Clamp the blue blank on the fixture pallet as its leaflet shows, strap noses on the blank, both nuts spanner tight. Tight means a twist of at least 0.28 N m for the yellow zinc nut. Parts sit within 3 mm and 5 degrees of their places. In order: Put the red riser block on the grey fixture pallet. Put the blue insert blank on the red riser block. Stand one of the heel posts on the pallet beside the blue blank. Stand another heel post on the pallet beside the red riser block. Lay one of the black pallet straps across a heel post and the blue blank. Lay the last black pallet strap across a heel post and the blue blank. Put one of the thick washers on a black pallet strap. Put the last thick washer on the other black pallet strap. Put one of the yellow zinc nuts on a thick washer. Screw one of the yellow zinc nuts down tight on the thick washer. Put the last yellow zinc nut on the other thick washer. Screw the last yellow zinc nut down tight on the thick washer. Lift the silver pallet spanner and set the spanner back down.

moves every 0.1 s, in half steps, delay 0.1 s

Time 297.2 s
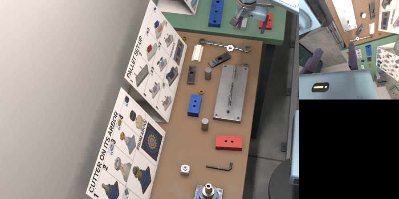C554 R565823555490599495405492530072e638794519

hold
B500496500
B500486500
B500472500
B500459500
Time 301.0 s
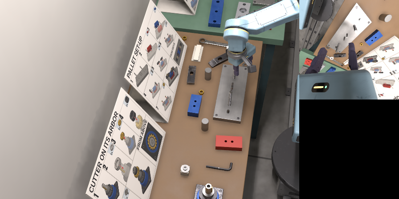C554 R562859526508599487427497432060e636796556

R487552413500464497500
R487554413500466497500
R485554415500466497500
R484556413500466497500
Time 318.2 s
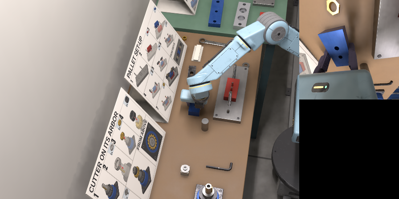C554 R530904526505598518598499479044e594823555

R569434545
R579438546
R585444542
R588450538
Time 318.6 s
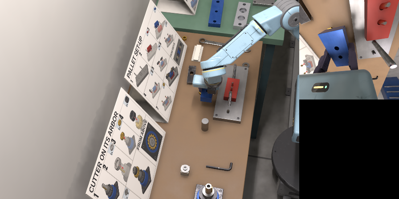C554 R544891536504598518598500480044e609809560

R586462528
R577476515
R553492502
R534502497
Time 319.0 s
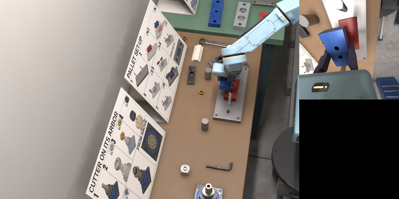C554 R562884542504598518598500480044e628799562

R515502494
hold
R500494500
hold
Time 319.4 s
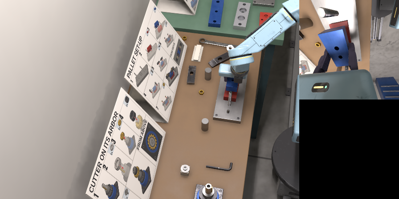C554 R567885541504598518598500480044e631798561

hold
hold
R498498499
R498502499
R500504500
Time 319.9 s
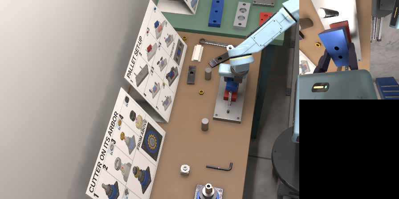C554 R567886541504598518598500480044e631798561

R500504500500502503500
R500506500
R500506500e491504508
R500504500e491504508
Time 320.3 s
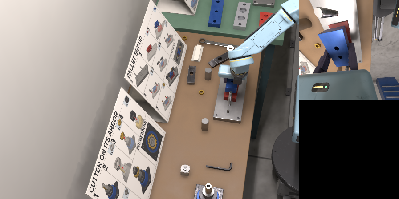C554 R566888541504598518598500479044e630799561

R500504500e494502500
R501506498e497502497
R501506498e496502499
R500504500e496502499
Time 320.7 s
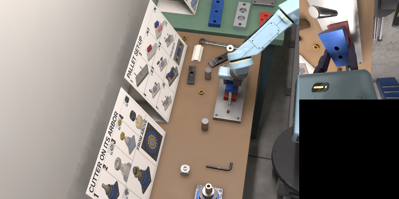C554 R566890541504598518598500479044e628799563

R500504500e497502497
R500504500e497502497
R500506500e496502499
R500504500e496502499
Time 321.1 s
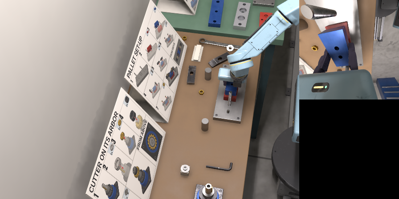C554 R566893541504598518598500479044e627800563

R500506500e496504499
R498502499e497502497
Re497502497
R500500500
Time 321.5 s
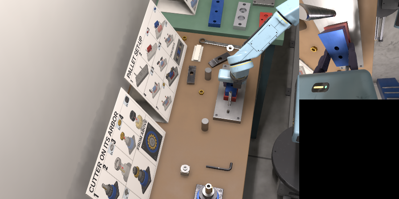C554 R566894541504598518598500479044e626800563

R500494500
hold
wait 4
R500500500500500500514
R500500500500500500506
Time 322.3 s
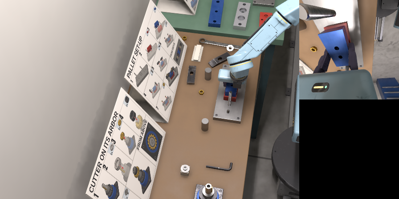C554 R566894541504598518598500479044e626800563

hold
hold
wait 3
R503500500
R503490500
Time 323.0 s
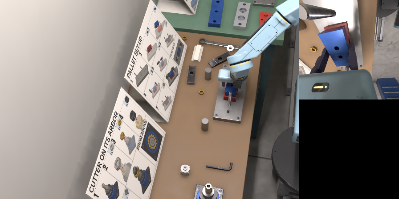C554 R566894541504598518598500479050e626800563

R501472498
R498452496506490500500
R493438489515472497500
R477438478525454498488
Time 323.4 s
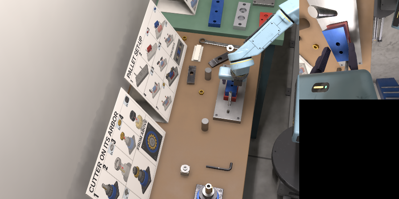C554 R567888541503598520598500482050e630799562

R453448463533442501500
R441462448537434505500
R444478440538434508500
R445490435535436511500
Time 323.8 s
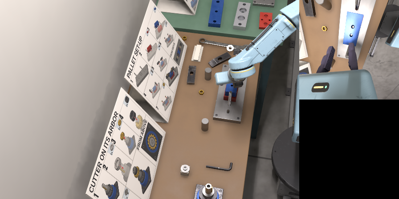C554 R558877533490591540597501523038e626800556

R447502435531440516500
R448512431526440519500
R450520429525442521500
R450530432520446522500
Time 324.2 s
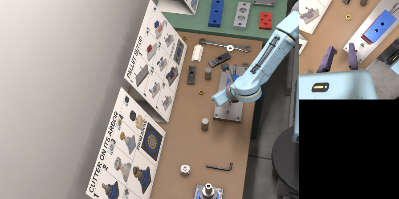C554 R547876519459577549576500565038e620804547

R456540437516452521500
R467540452511462517500
R480536468507474511500
R489524485503486505500
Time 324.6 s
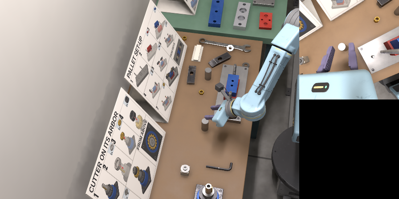C554 R537883505432562539549500587038e614808541

R495512496
hold
hold
hold
